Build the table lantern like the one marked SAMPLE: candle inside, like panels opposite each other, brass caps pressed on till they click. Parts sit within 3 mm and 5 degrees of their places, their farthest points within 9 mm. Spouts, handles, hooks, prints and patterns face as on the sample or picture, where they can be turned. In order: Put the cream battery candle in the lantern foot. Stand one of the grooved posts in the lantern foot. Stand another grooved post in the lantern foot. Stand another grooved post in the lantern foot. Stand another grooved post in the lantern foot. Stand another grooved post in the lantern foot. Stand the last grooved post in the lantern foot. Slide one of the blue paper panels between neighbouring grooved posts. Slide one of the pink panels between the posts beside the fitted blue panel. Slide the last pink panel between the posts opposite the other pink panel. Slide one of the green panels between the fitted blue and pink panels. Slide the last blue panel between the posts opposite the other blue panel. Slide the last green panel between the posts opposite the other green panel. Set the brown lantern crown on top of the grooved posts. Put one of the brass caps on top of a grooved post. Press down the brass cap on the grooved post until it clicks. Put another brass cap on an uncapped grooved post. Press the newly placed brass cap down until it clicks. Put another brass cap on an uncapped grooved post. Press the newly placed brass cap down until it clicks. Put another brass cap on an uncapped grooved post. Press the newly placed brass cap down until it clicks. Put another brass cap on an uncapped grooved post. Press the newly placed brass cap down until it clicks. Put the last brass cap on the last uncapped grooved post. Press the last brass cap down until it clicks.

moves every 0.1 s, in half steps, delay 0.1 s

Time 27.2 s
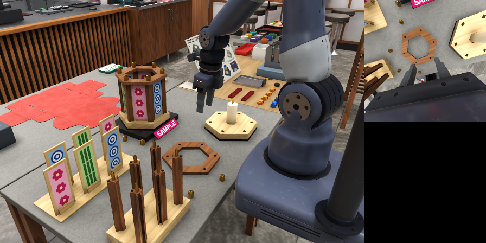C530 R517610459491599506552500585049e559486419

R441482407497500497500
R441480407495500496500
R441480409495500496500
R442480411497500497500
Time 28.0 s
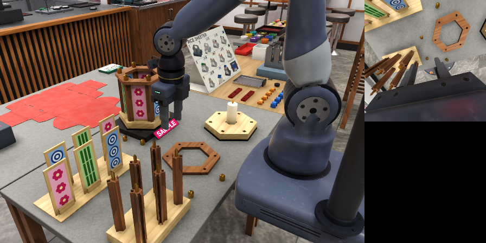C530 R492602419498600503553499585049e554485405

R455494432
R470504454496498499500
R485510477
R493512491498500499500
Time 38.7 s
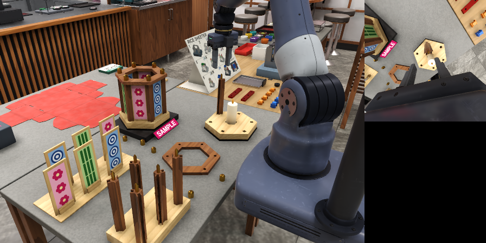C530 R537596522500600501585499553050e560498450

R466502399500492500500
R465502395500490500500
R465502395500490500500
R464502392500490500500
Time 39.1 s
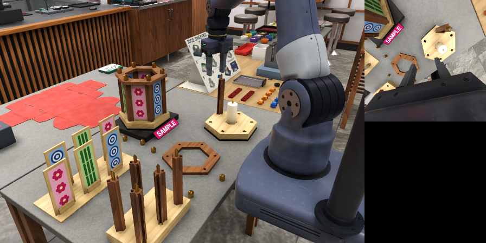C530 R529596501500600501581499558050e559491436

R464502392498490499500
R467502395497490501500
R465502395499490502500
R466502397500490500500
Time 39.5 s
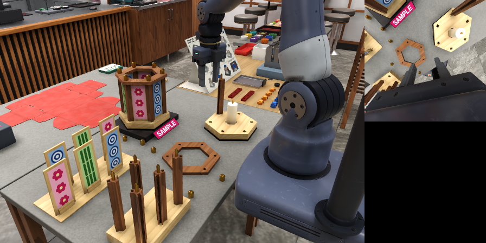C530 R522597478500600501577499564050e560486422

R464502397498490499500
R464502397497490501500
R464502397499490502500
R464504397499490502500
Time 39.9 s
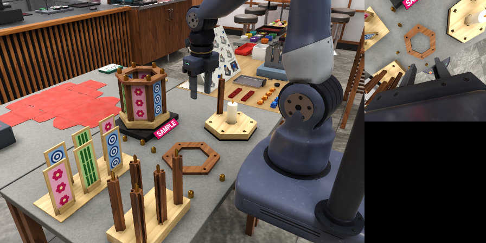C530 R514597455500600501571499570050e562484412

R463504396498490499500
R463502396498490499500
R464502397497490501500
R464502398497490501500
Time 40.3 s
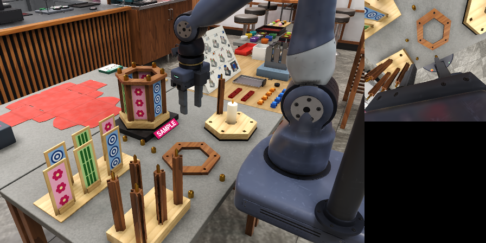C530 R506598432500600502566499575050e563483406

R462502398497490501500
R461502395500490500500
R462502398500490500500
R463504396497490501500
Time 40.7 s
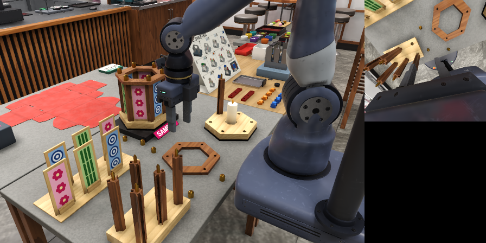C530 R498599409500600502560499580050e561483402

R464504398497492501500
R467506408497492501500
R471510425498492499500
R481514450
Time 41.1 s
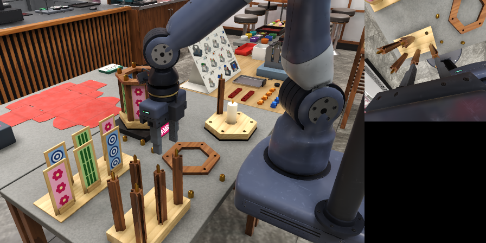C530 R491600387500600501554499584050e554485397

R489514472
R495510490497498501500
R499508497
hold
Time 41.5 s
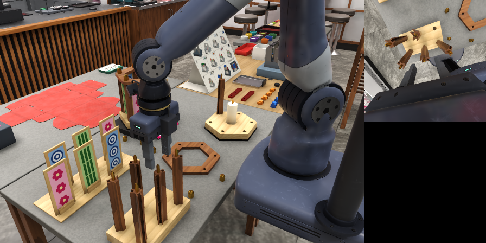C530 R488603380500600501552499585050e548487394

R501500503
hold
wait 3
R501500503
R503500503
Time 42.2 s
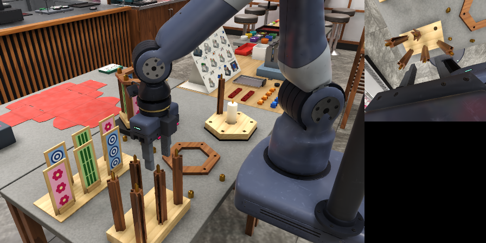C530 R488603380500600500552500585050e548487394

hold
hold
hold
R501510503
R499524502
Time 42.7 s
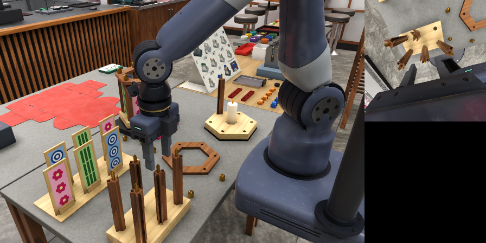C530 R488604380500600500552500585050e548487394

R500542500499502502500
R500554500
R502554501
R502546501
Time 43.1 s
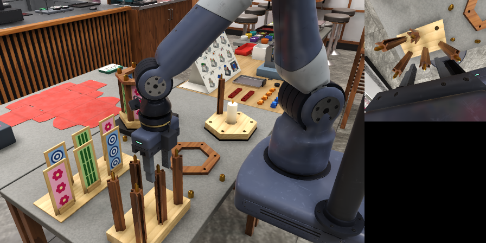C530 R488614380499600500553500585050e542489392

R502530501
R502516501
R502506501
hold
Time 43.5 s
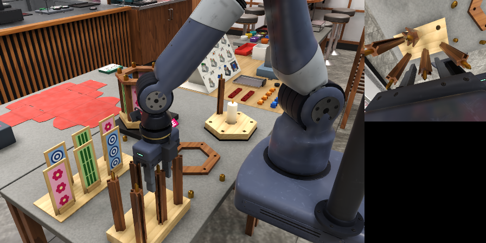C530 R488620380499600500553500585050e536492391

hold
R501498503500500500460
R501498503500500500460
R501500503500500500460
R502500501500500500463
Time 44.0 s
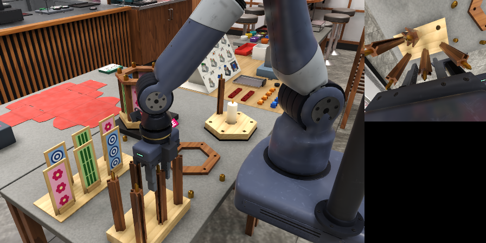C530 R488620380499600500553500585036e536492391

hold
hold
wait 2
R502486501
R501468503
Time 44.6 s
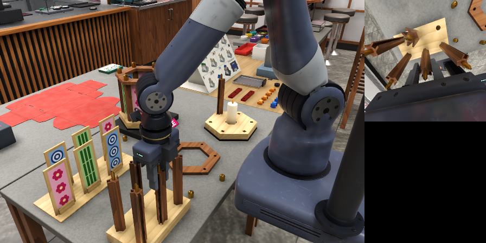C530 R488620380499600500553500585031e536492391

R500442506
R499432515500498500500
R495446535500494500500
R492472555500494500500
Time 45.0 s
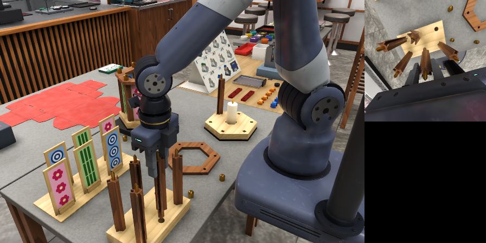C530 R488609381499600500552500585031e544488393

R487490579500492500500
R486496598500490500500
R489496607500488500500
R495496609502488501500
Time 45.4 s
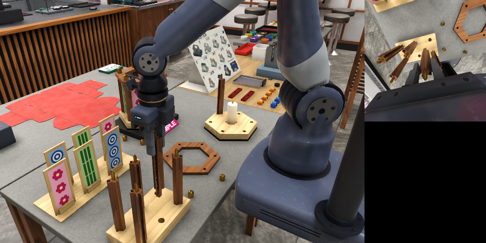C530 R485605397499600500547501588031e546487399

R499498609502488501500
R503498610502488501500
R507498610502488501500
R511496607502488501500
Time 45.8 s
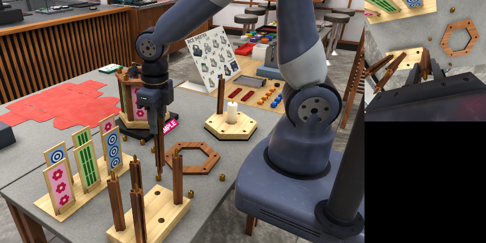C530 R484605421499600500539501592031e545488407

R516496609500488500500
R523498607501488498500
R529498605503488499500
R532496602502488501500
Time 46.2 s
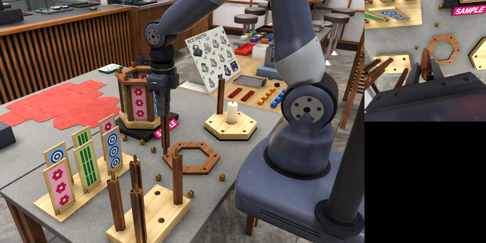C530 R487604444499600499530501595031e544489416

R539496600502488501500
R544498598502488501500
R548496598502486501500
R552498595501488498500
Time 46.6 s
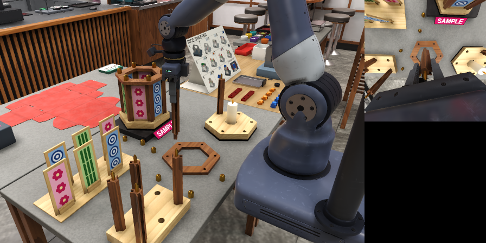C530 R495604466499600500521500598031e546491425

R556496594501488498500
R561496592500488500500
R566496585502488501500
R567498581503488499500
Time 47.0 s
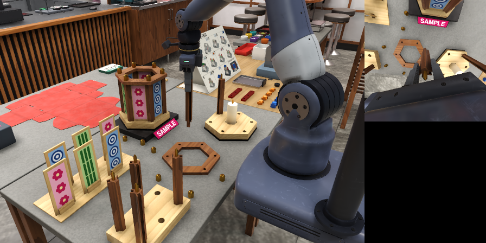C530 R507603487499600500512500599031e549493434

R571500578501488498500
R571504576500490500500
R561518560502492501500
R548530544503492499500
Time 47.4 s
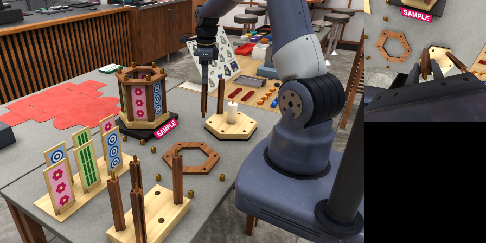C530 R522603504499600500503500600031e554496443

R528532523
R510524508500498500500
R502516501
R500508500
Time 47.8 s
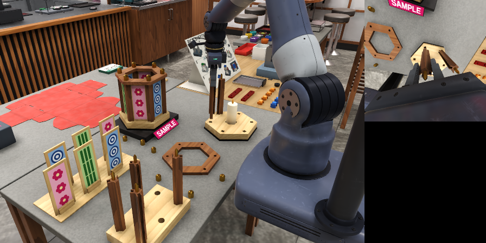C530 R529610510500600500499500600031e555499449

R501502498
R501500498
hold
hold
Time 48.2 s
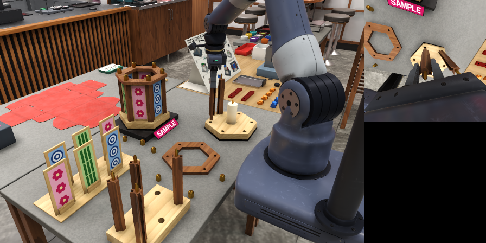C530 R529611511500600500499500600031e555499449

hold
hold
R501498496
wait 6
R498502499
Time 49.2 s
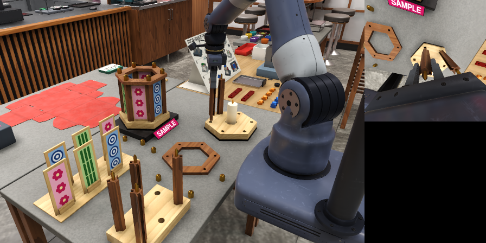C530 R529611510500600500499500600031e555499449

R498506499
R498506499500502500500
R498506499
R500508500
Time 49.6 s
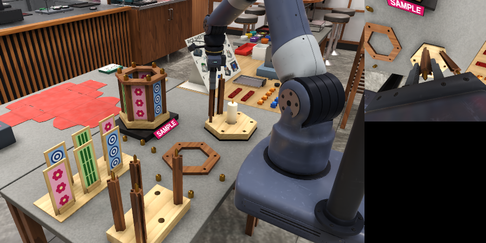C530 R528612510500600500500500600031e554500450

R501510498
R501514498
R501518498
R501528498
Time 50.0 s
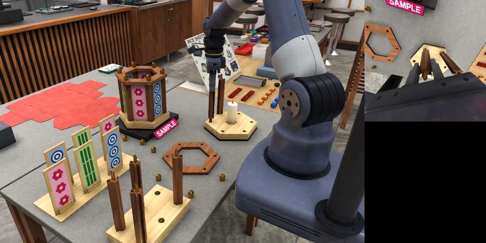C530 R528614510500600501500499600031e554501451

R501536498
R501536498
R501530498
R501522498
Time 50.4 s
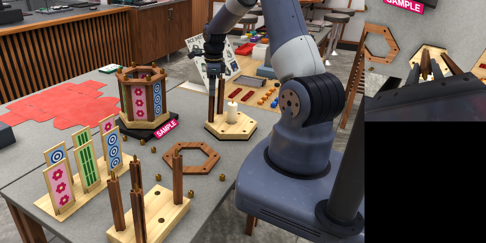C530 R528619510500600501500499600031e553503453

hold
hold
R501508498
R501502498500500500513
R501500498
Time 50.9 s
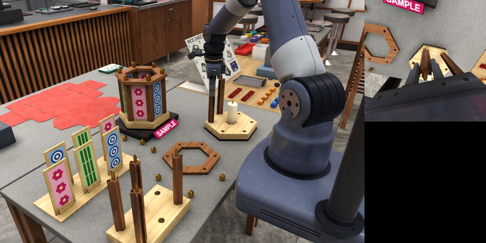C530 R528619510500600501500499600031e553503453

hold
hold
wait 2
R500482500
R500460500
